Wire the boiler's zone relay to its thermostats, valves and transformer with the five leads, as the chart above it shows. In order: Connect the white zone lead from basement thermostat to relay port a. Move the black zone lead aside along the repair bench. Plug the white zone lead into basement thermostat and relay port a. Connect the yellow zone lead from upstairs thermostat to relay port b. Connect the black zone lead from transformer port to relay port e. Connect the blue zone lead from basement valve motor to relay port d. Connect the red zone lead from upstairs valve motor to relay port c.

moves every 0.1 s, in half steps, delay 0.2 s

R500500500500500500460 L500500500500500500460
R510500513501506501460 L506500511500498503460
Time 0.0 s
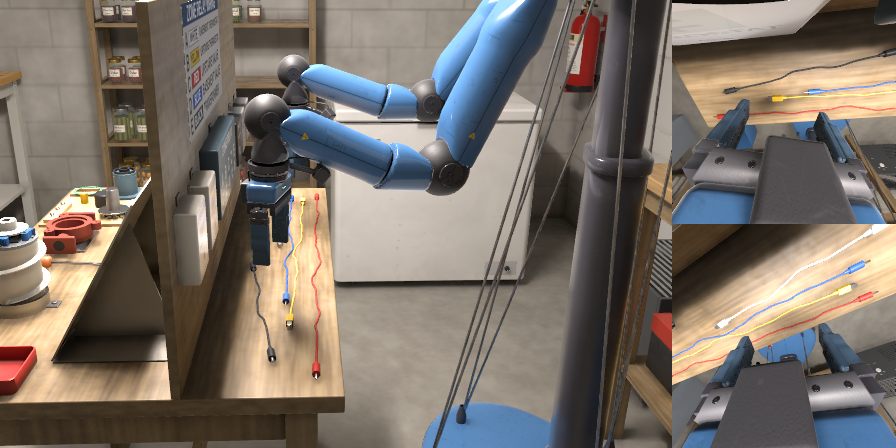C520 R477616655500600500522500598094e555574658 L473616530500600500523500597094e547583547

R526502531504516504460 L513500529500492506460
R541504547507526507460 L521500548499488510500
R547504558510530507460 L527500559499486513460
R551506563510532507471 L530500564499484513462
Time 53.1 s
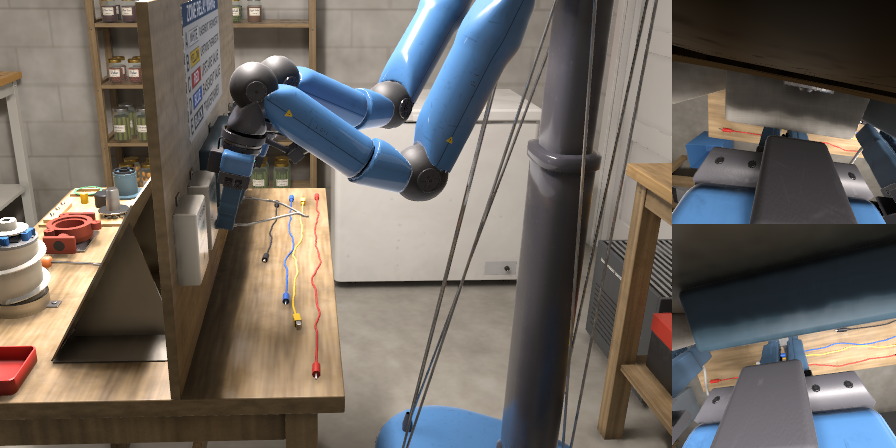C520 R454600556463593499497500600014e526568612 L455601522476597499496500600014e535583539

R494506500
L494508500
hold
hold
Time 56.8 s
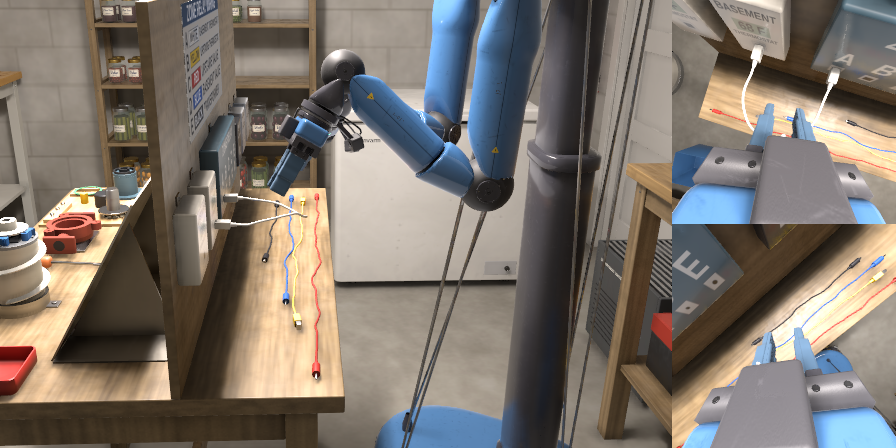C520 R479605621450583525549503587029e563590652 L475592543450584480481512597029e569590548

R520556580496536502500 L526522542502486507500
R516554579496536499500 L525526543503486506500
R512550575494536497500 L524528542503486506500
R509548575496536496500 L519530541503484506500
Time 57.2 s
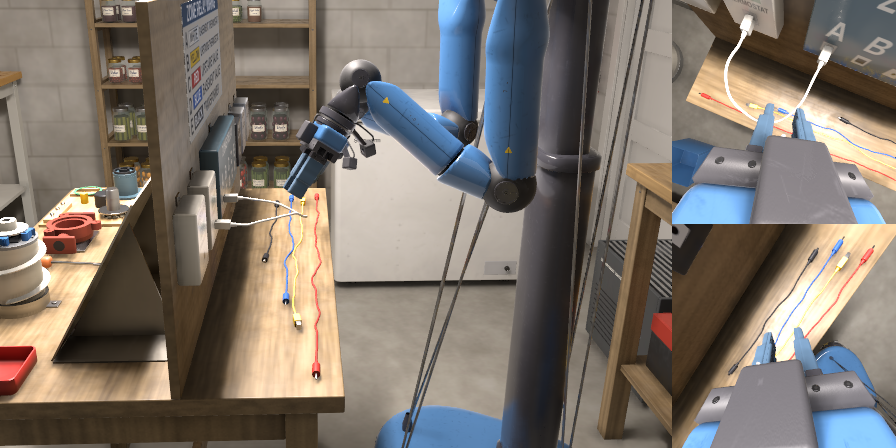C520 R484618639456583535571508570029e574590660 L482597552447581475471511595029e578590545

R506544575496536496500 L518532542504484504500
R500538575497536494500 L515534542506484503500
R496534576497536494500 L512536542504482504500
R493528579496534493500 L509536539503482503500
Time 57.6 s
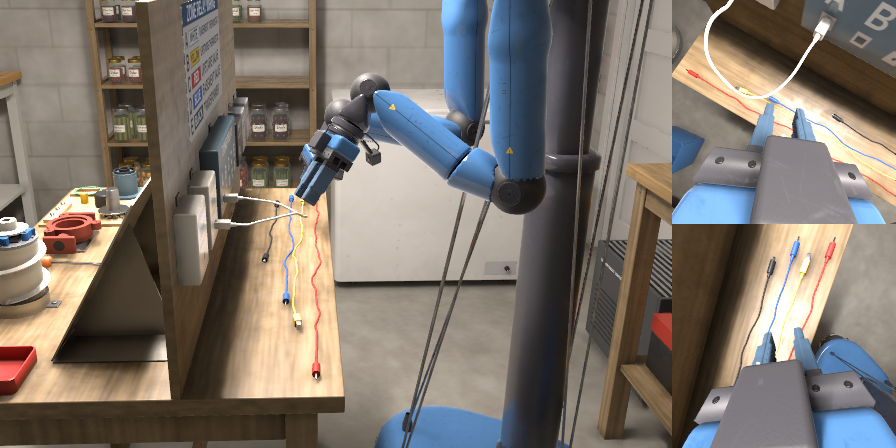C520 R486629656470586542588508548029e577590660 L486603562447580470459507591029e580590542

R490524579497534492500 L506536537504484501500
R488518579498536493500 L502534532504484501500
R486512578498532493500 L501528528503486503500
R487506563498524493500 L499522521503490503500
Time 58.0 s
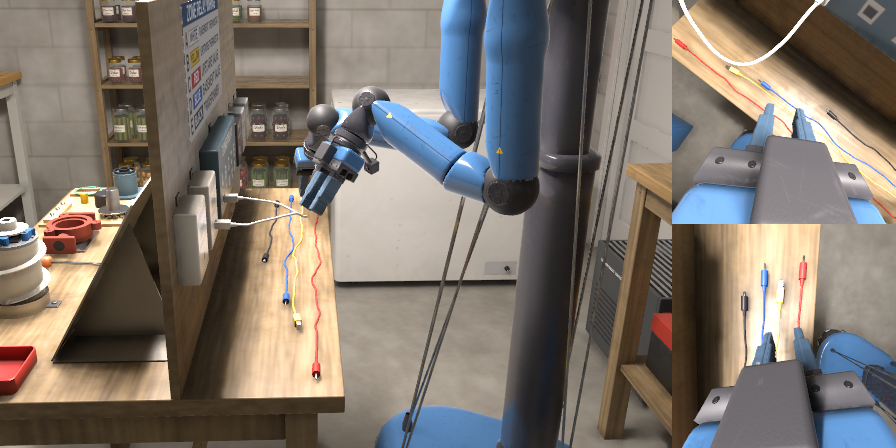C520 R484635673486588545597504522029e571590656 L489611570450579466447503585029e577590542

R491502541500518494500 L500516514503494500500
R495500523500510497500 L500508508503496500500
R497500511501504499500 L502504504
R499500504
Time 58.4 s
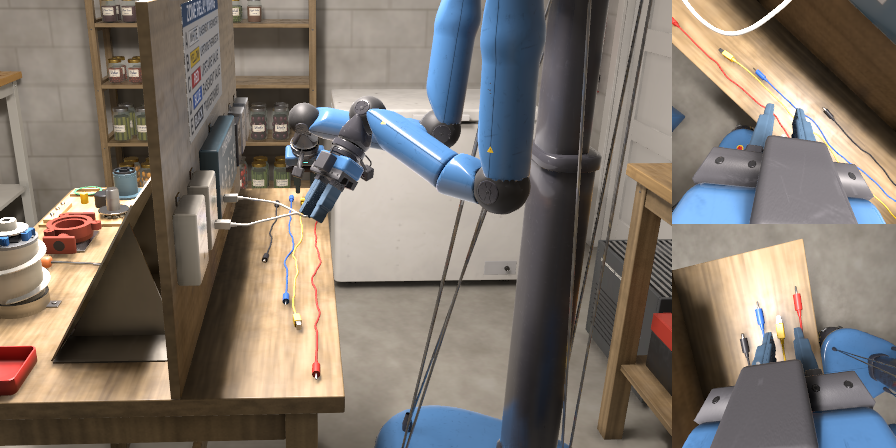C520 R482638687500589545600499502029e562590656 L488617575452579463440501580029e574590544

hold
R500498500
hold
hold
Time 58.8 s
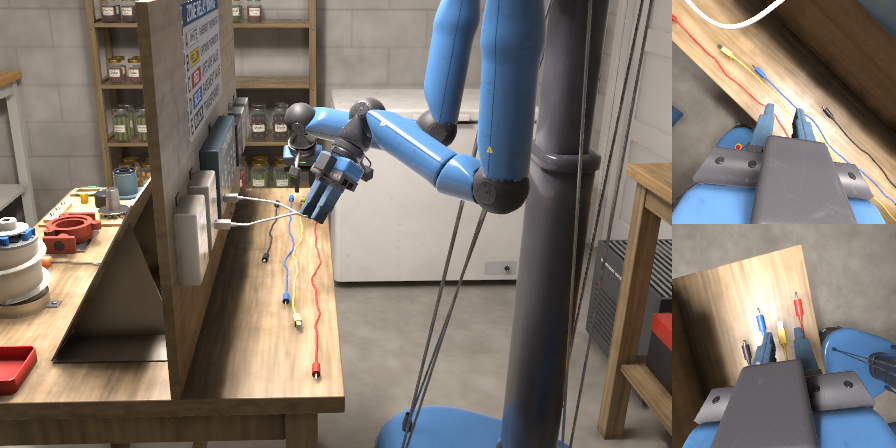C520 R481638688501589546600498501029e560590656 L489617576452579463440500580029e573590545

hold
L499498501
R499500501
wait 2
R499502499 L500500500
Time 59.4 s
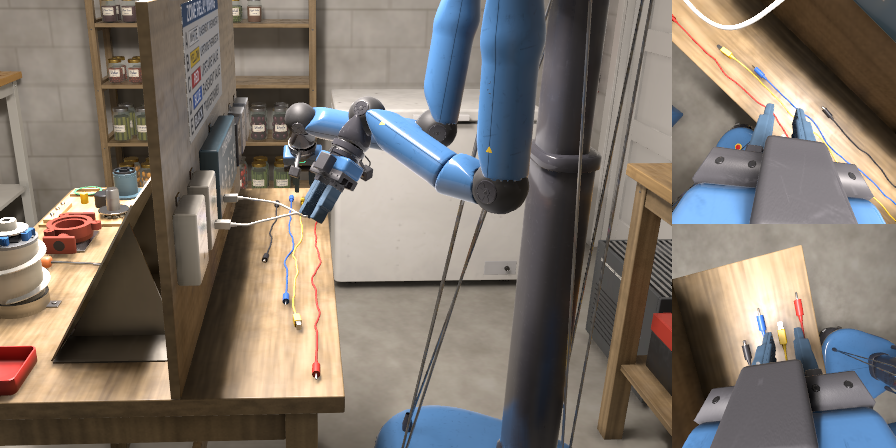C520 R481638689501589546600498501029e560590656 L488617576452579463440500580029e573590545

R494520497500502503500
R491538495499502504500
R493542496
R497534497
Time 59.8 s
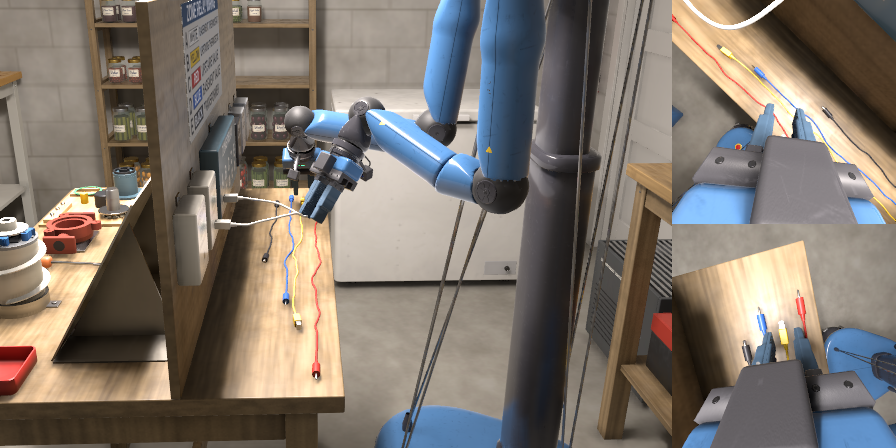C520 R480641688501589546600499500029e560590656 L488617576452579463440500580029e573590545

R499518499
hold
R500500500499500501471
hold
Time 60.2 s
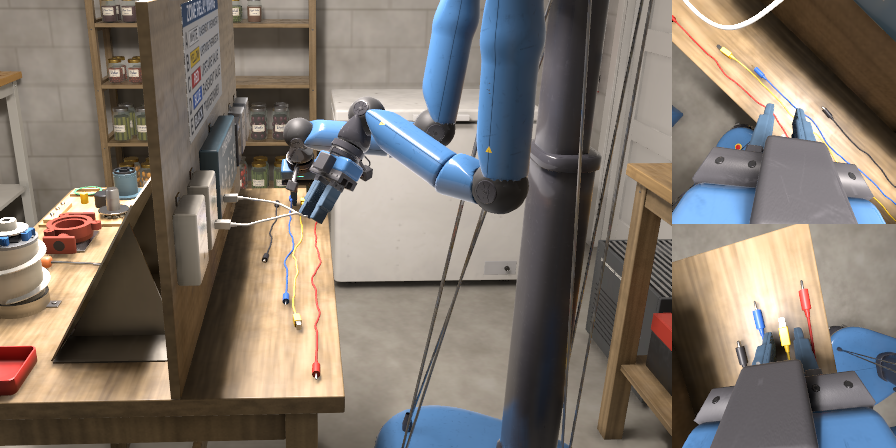C520 R480647688500589546600500500029e559590656 L488617576452579463440500580029e573590545

R500500500500500500500
hold
R500500500
hold
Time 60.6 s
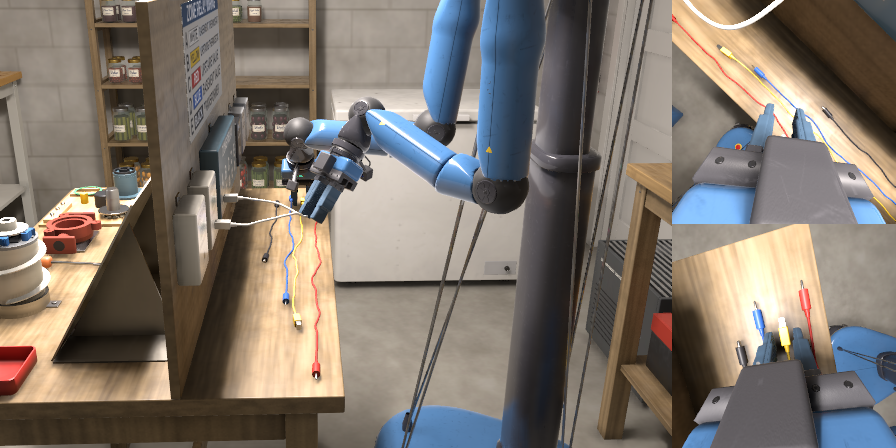C520 R480647688500589545600500500019e559590656 L488617576452579463440500580029e573590545

hold
L500500500
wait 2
R503476508500498500500 L499508501500488500493
R506452523500496500500 L494518503501476501500
R511444546500492500500 L494524506504470501500
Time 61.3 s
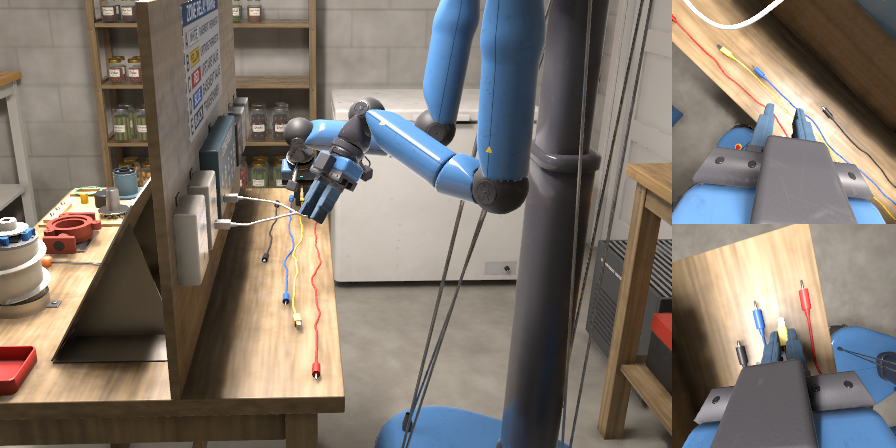C520 R480647688500589545600500500012e559590656 L488617576452579463440500580029e573590545

R517446566500490500500 L494526506504466501500
R521448576501488499500 L494526506504464501500
R521448576501486499500 L493528507504462501500
R521448576501486499500 L494528506504462501500
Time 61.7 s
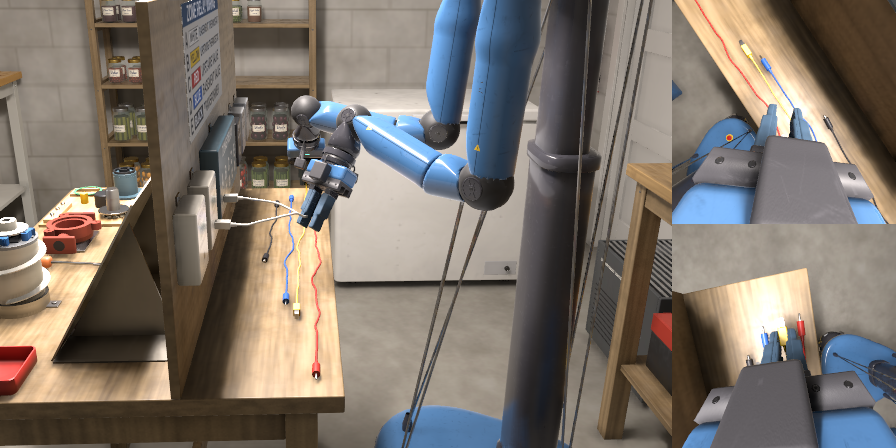C520 R482634699496590544600501506012e562590657 L487623577461580454422498562022e568590550

R523450577503486500500 L494528506504464501500
R526456577501482501500 L495528509504464501500
R531460577500478500500 L495528509504464501500
R533462576501478499500 L495528509506464503500
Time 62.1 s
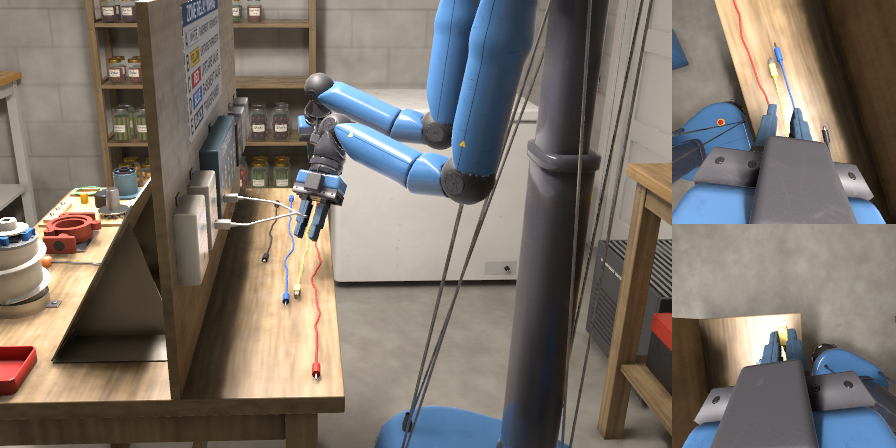C520 R487623716491589544598500518012e563590658 L486629578475581448407495537022e561590556

R533464570503480500500 L496526507504466501500
R524474553501484499500 L497520506504474501500
R516482535501488499500 L497514506503482500500
R509490520 L500508503503488500500
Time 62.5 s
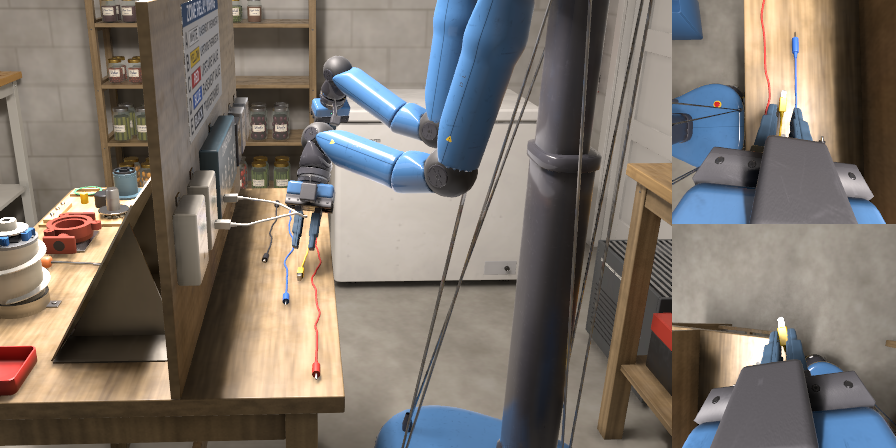C520 R494616732484589543594501533012e562590660 L484635580488583445401493512022e554588561

R504494510500498500500 L499504501
hold
hold
hold
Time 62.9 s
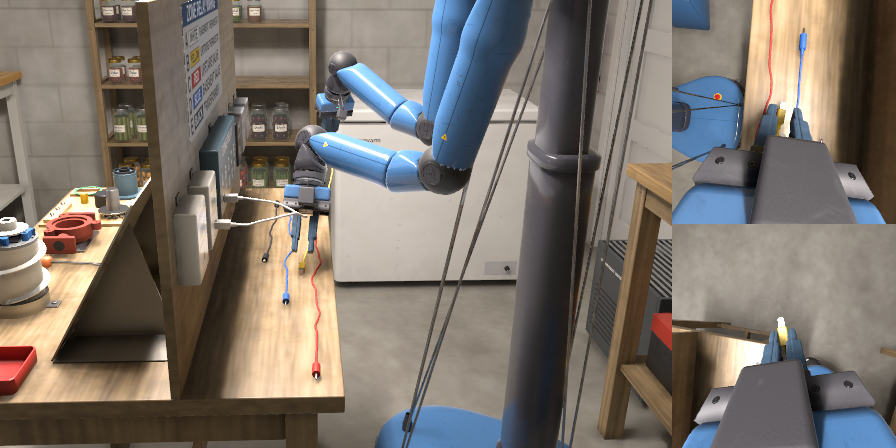C520 R496614736483589542593500538012e561590661 L484637581492583445400493504022e551587563

hold
L499520507500498494500
L499540513501498490500
L499542510500500492500
L500534506
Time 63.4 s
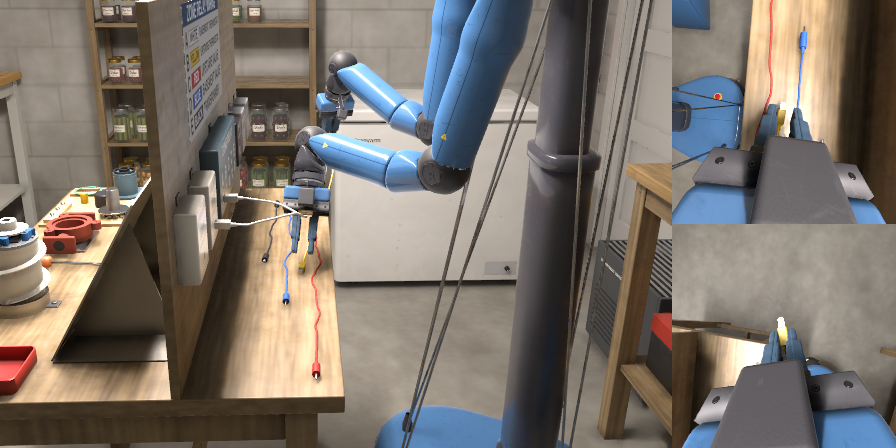C520 R496614736483589542593500537012e561590661 L484639581493584446400495504022e550587564

L500520503
hold
hold
L500500500501500501478
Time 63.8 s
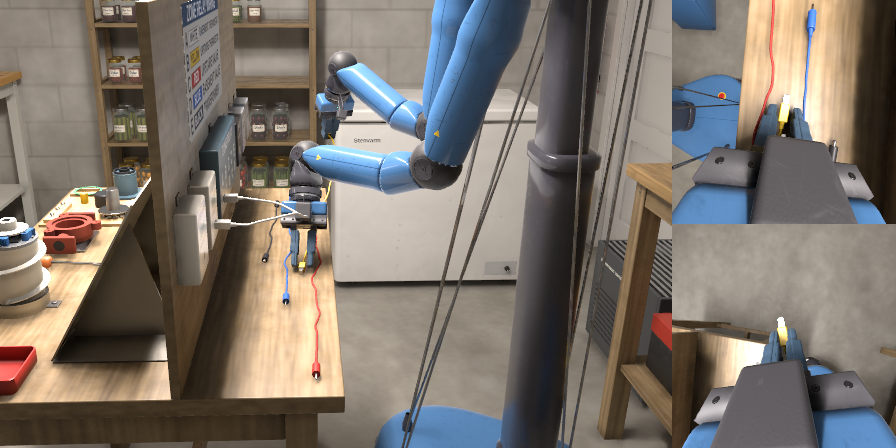C520 R496614736483589542593500537012e561590661 L484647583497584445400498504022e548586566

hold
hold
hold
hold
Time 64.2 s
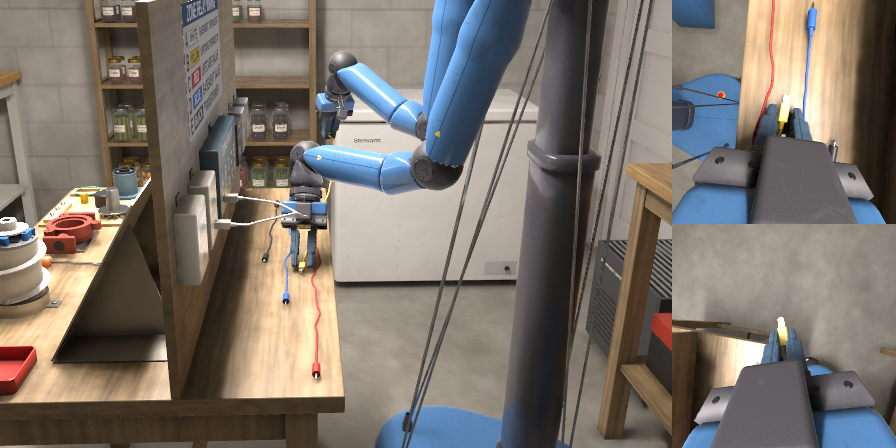C520 R496614736483589542593500537012e561590661 L484646583496584446400498504018e548586565

hold
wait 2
R494500475493496504500 L511478491501504499500
R485500447487490510500 L526460481507508498500
R480500423483488512500 L550464462511516500500
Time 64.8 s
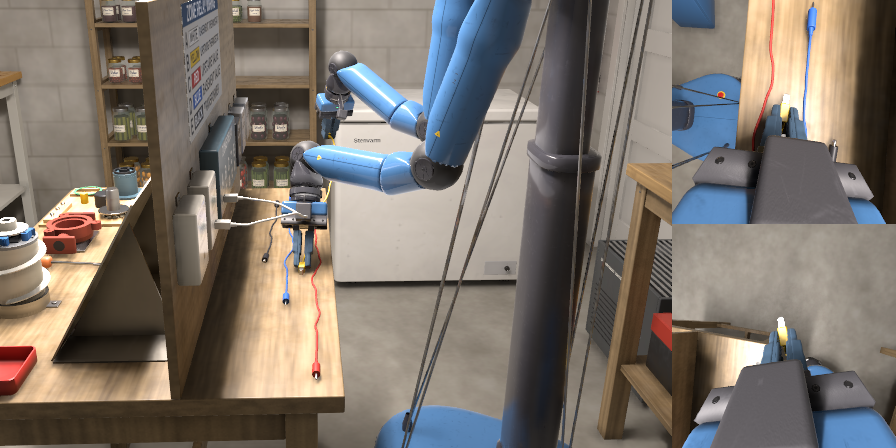C520 R496614736483589542593500537012e561590661 L484647583496584446400498504012e548586565

R477500409479486513500 L570474445517524500500
R475498402476484516500 L571478435520528500500
R474498400475484518500 L559476429523530500500
R474498400473484516500 L541474426524528501500
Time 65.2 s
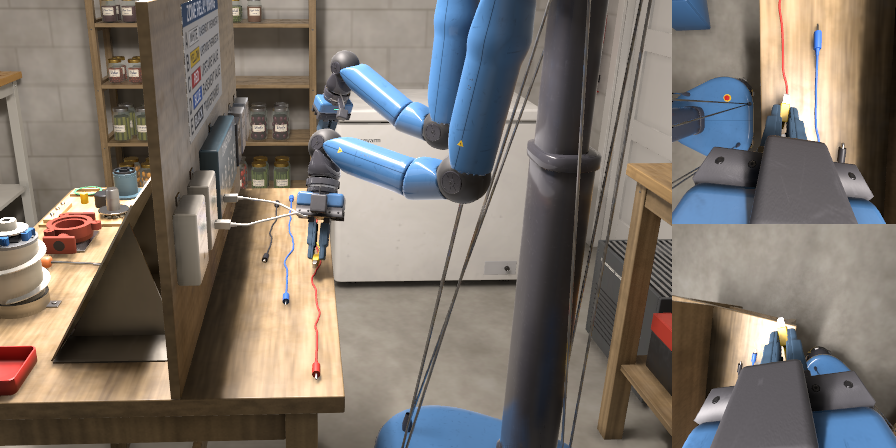C520 R492614723475591532590510543012e565590657 L491640578492587452401498513012e562590554

R472498402473484516500 L525470424526526505500
R474496403476484516500 L510466423526524505500
R477494406476484516500 L500464425527522506500
R478494407476484516500 L490466427526520508500
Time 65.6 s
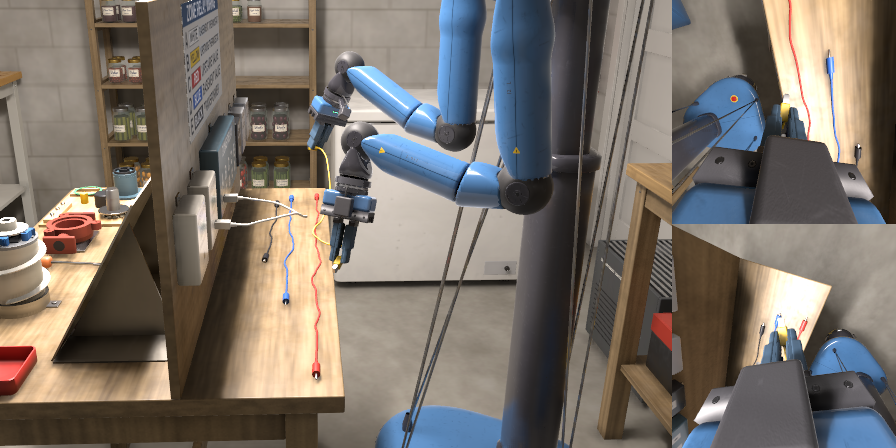C520 R487614701461591511582529550012e571590653 L503634562483594472406493533012e585589541

R480494411478484515500 L482466430524518509500
R478492410478484515500 L474466431526516511500
R478492407476484516500 L469466431527514512500
R478492404476484516500 L463466429527514515500
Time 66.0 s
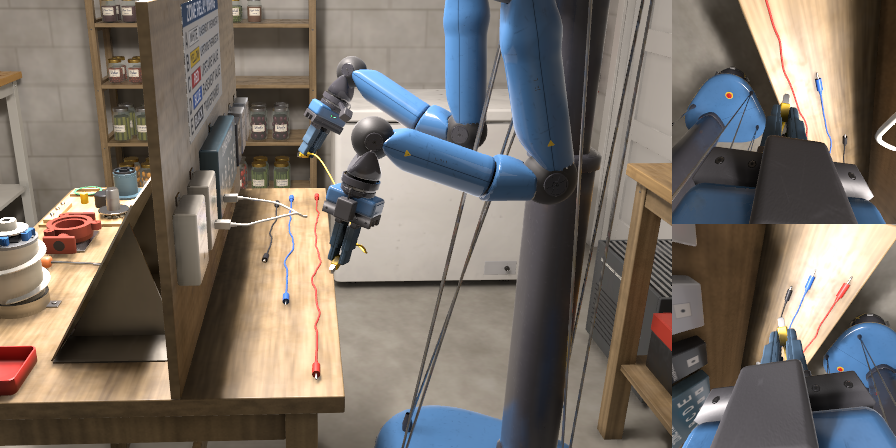C520 R481612678450586488570548553012e577590651 L501626544474596498414477546012e594587550

R479490400476484516500 L460466429529514516500
R481488399475484518500 L459466430529512519500
R481488399475484518500 L458466434529512519500
R482488400476482516500 L456468439527510521500
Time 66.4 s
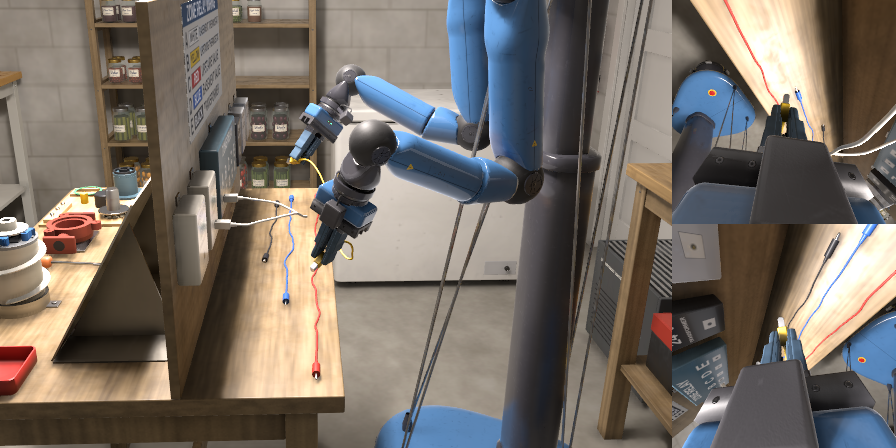C520 R477611660444577470559562551012e582589651 L495619531465592519422460548012e580590554

R481488401476482516500 L456470442527510521500
R482488403473484516500 L459472447526510522500
R484486401473484516500 L459472450526508525500
R485486400475482518500 L462474453526508525500
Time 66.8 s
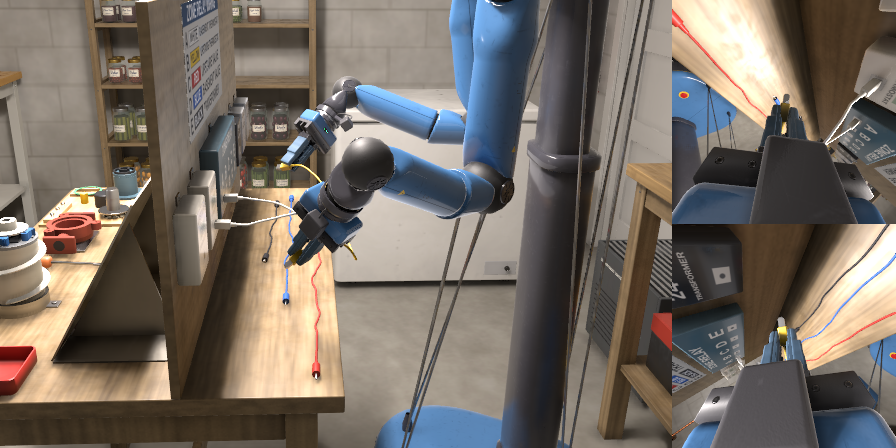C520 R473608635440561448543579544012e585589653 L484611515454577544436436542012e565590543

R485486403476482516500 L465476455526508525500
R485488403476484516500 L467480460525508526500
R487488401475484518500 L469482462525508526500
R488488403475482518500 L474484467523508528500
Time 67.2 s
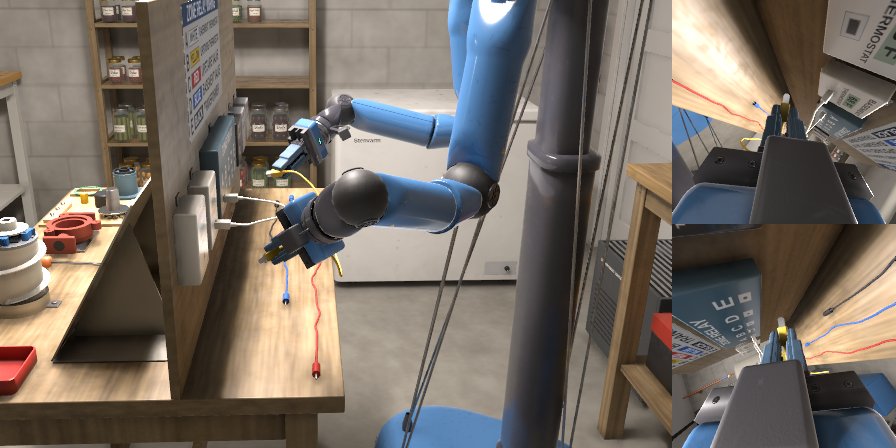C520 R470605614442543431528590533012e583589656 L476605504445556561452418532012e556588530

R487488404476482516500 L477486469522508529500
R487486404476482516500 L480490472520508528500
R489488404476482516500 L482492475520510528500
R488490414479486513500 L485492478520510528500
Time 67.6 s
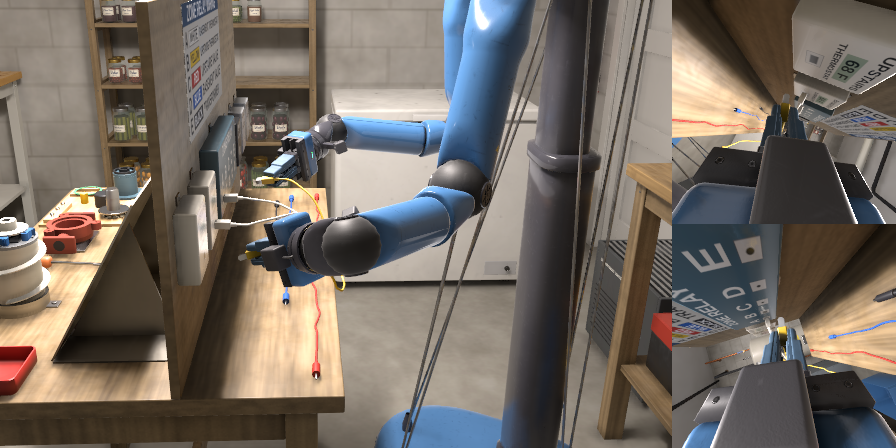C520 R467603595447525419515597520012e576590658 L471602497440535572470407520012e550584519

R486490425482488510500 L487494479520508525500
R480492448486490509500 L483496483515506519500
R474496475 L473496491507504510500
R476498491 L473498499503502503500
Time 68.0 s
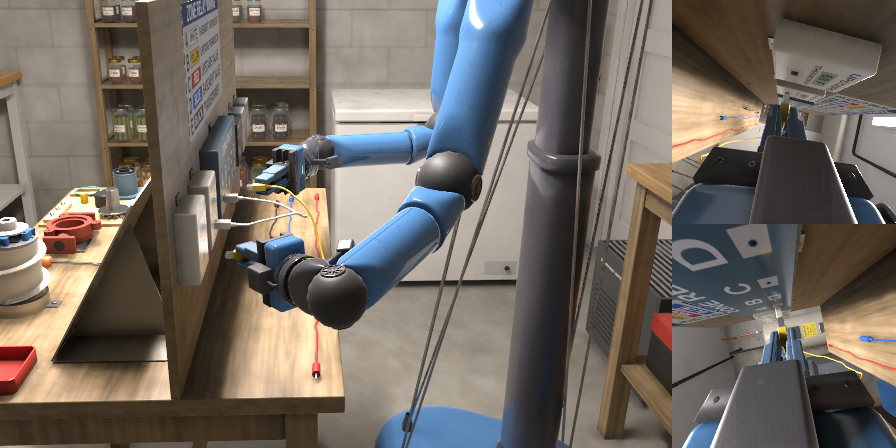C520 R465601573456504410502600503012e564590655 L466600491441506581494400504012e544577509

R484500499499500501500 L482498502
R493500502 L492498500
hold
hold
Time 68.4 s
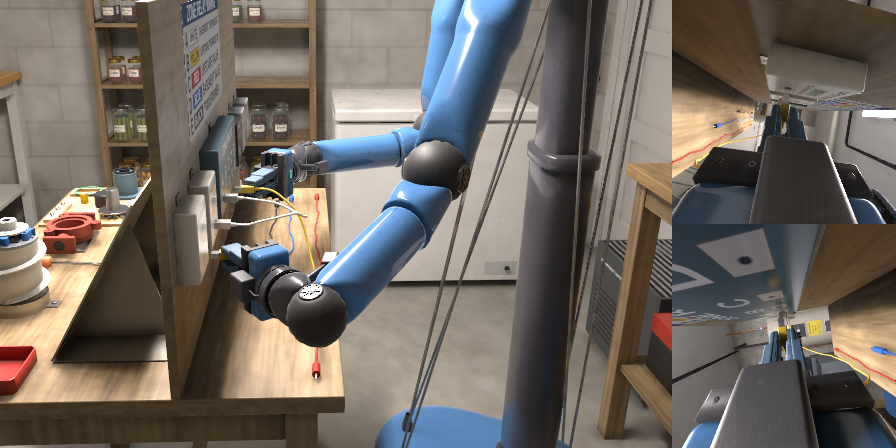C520 R460600569458500409500600500012e558590652 L461600490443500582499400500012e538572503

hold
hold
hold
hold
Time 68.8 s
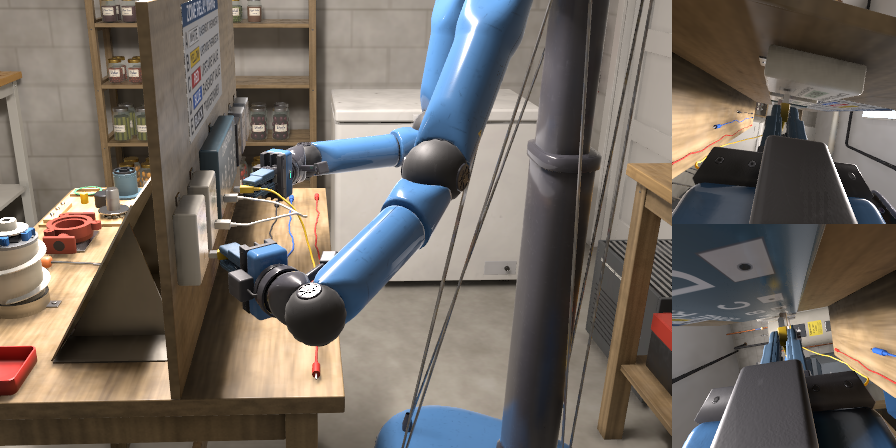C520 R460600570458500409500600500012e558590652 L461600490442501582499400500012e538572503

R497498500 L500500500
R492498500 L497500500
R489498500 L494500500
R489498500 L493500502
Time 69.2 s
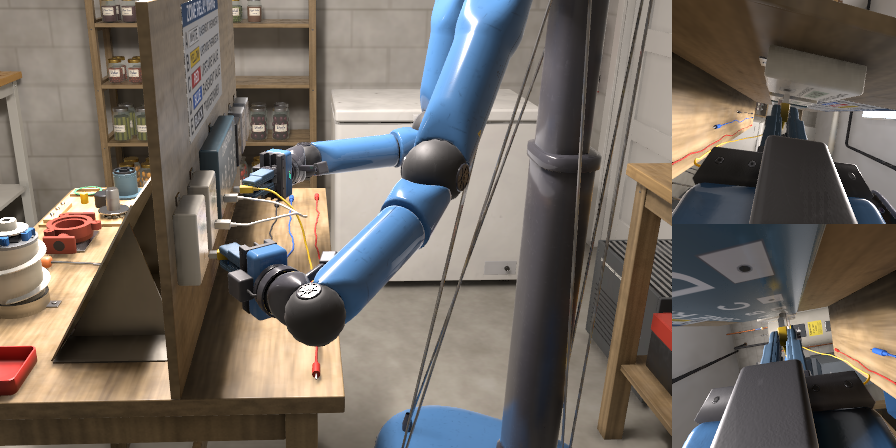C520 R459600570458500409500600500012e558590652 L461600490442501582499400500012e538572503

R490500499 L492498500
R492500500 L490498499
R492500500 L490498499
R490498499 L490498502
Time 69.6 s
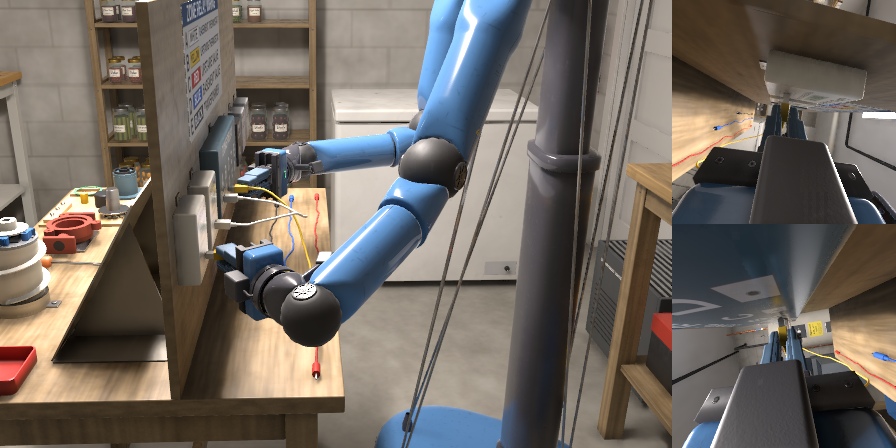C520 R457600570458500409500600500012e555589651 L460600490443501582499400500012e537571502

R487498499 L487500502
R484498499 L484500499
R483498498 L482500499
R482498499 L482498499
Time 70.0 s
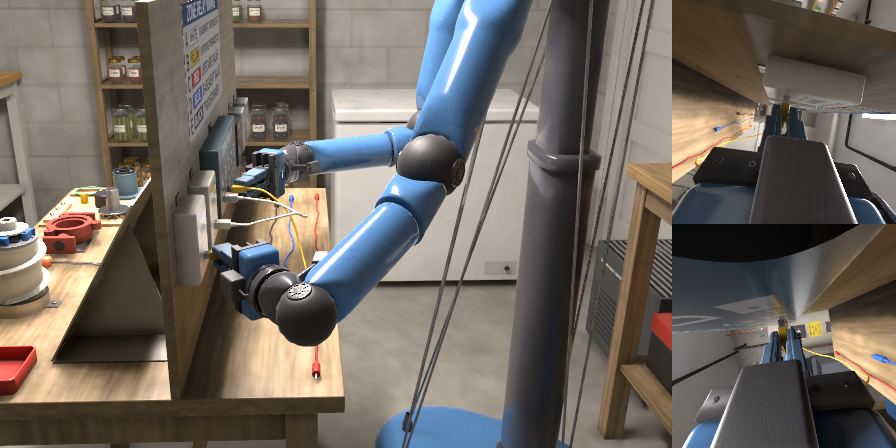C520 R456600570458500409500600500012e554589651 L458600490443501582499400500012e535569501

R482498499 L480498500
R477498498 L476498499
R474498498500502500500 L473498499500496503500
R470498496 L467498499
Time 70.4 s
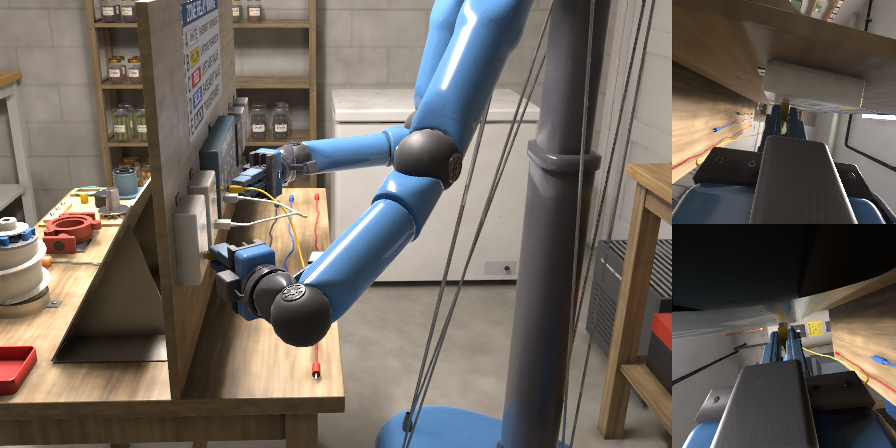C520 R454600570459500409500600500012e552589650 L457600490444501583498400500012e533567499

R467498496 L465498499
R469498498 L467498499
R490504499501500499500 L492502500500498500500
hold
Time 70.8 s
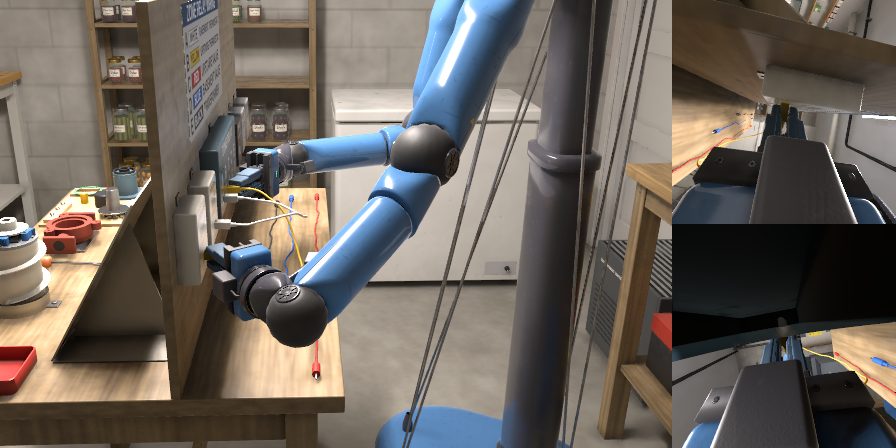C520 R453600569460501408500600501012e550589650 L456600490444501583499400500012e532565498

R490504502499502499500
R489504500
hold
hold
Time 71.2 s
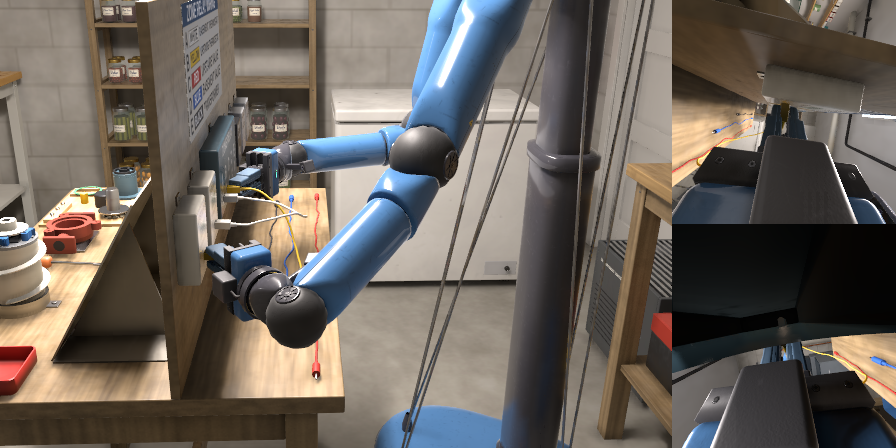C520 R453600570460501408500600501012e550589650 L456600490444500583499400500012e532566498

R492504500 L489498503499498501500
R494504500 L492498503
R496504502 L494498503
R499504501 L497498503
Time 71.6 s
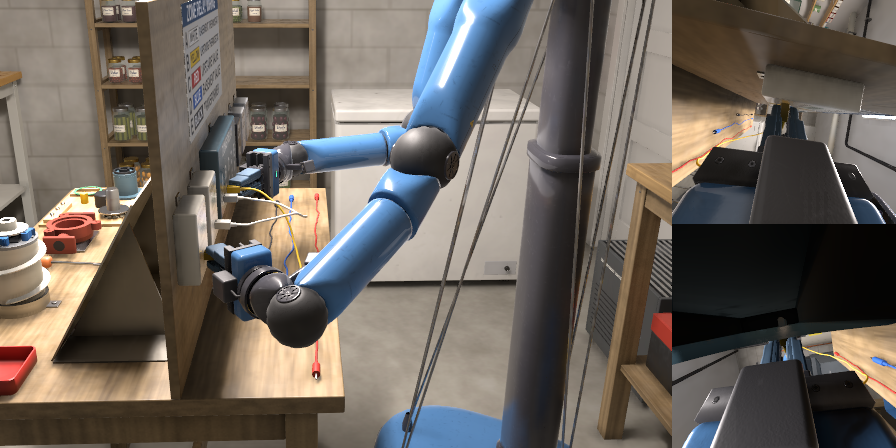C520 R453600569460501408500600500012e551589650 L456600490443501582499400500012e533567499

hold
hold
R499500501500500500500 L499500501500500500500
hold
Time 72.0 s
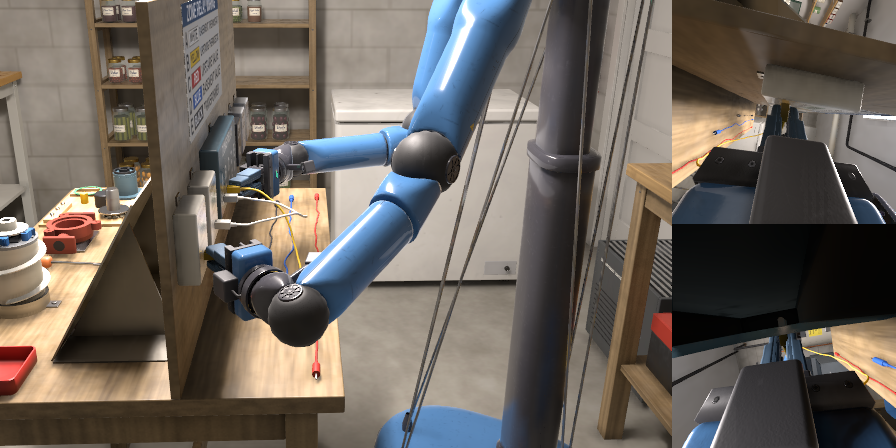C520 R453600569459500409500600500012e551589650 L456600490443501582499400501012e534568500

hold
hold
R499500501500500500514 L499500501500500500514
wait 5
R501500501 L503498500
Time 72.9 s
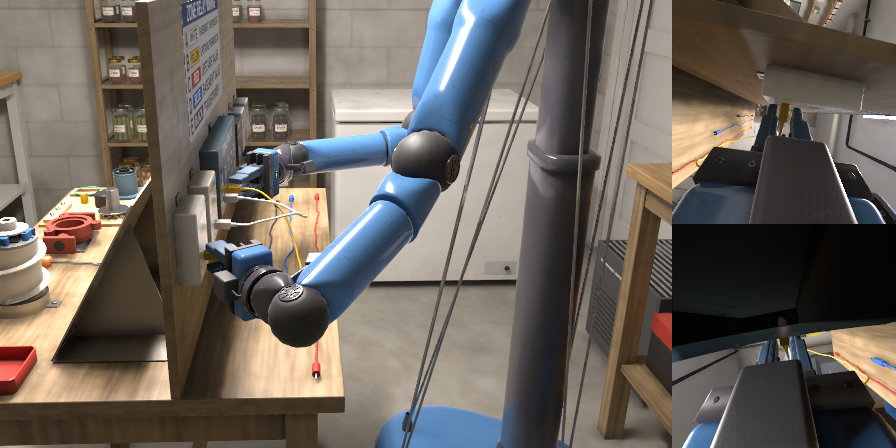C520 R453600570459500409500600500026e551589650 L456600490443501582500400500026e534568500

R515502517501500499500 L518494487
R526504536503502497500 L536488471
R528506549504506493503 L539468477500498500500
R524510553508510489500 L537446494500498497500
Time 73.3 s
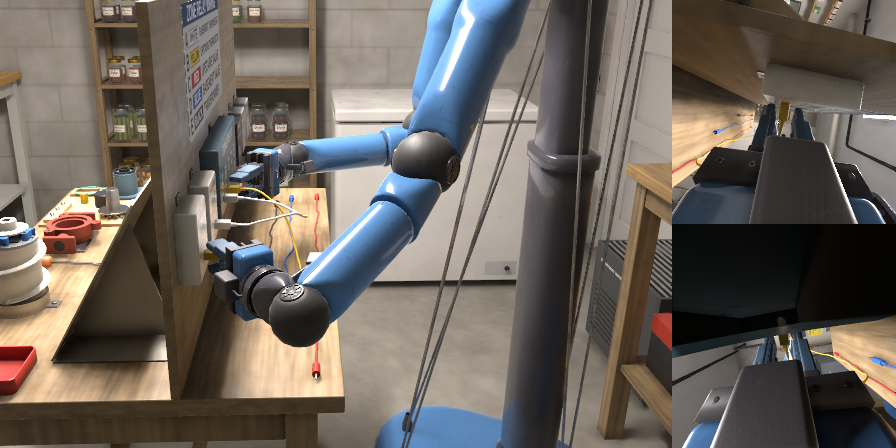C520 R453600570460501409500600501026e553589651 L456600490443501582499400500026e534568500

R520514555512512484500 L534444513497498494503
R511518558514514483500 L533460535493496487500
R505520558514514483500 L532474550491492480500
R504522562515516481500 L534484560487490476500
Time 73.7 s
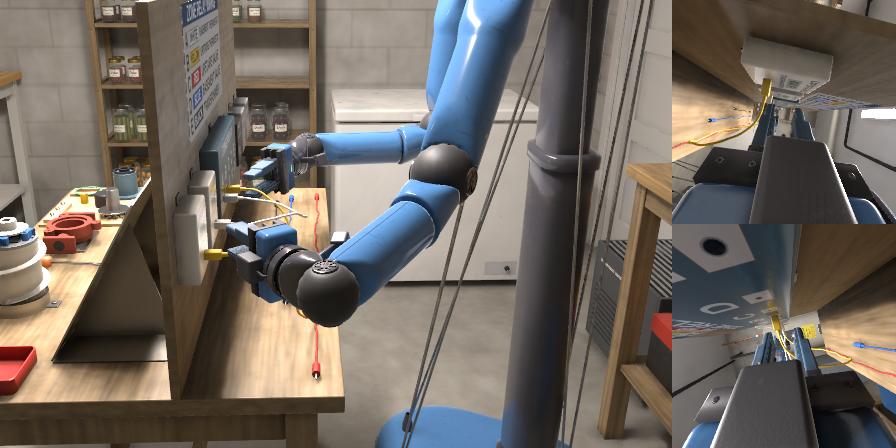C520 R459603582454510412509599507029e563590655 L465591486441503581497400502026e542575505

R503526569517518480500 L537494569484490473500
R503528572519518480500 L540500574484490471500
R500530572521518478500 L541504575484488471500
R499528571521520478500 L538508576482488472500
